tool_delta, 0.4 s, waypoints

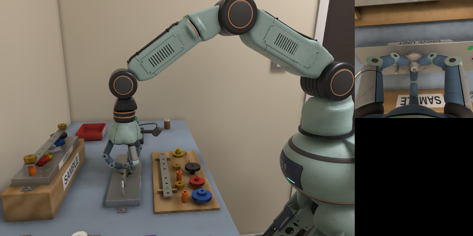R -144 359 695, 0 100 0, -45 0 -89, 23, tips 0 -20 132, 17 9 132, -17 10 132. Base. Camera 1236, 0 28 96, 100 -1 0

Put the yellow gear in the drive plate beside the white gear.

R500499488499499500502t500499500i502501500m499500500
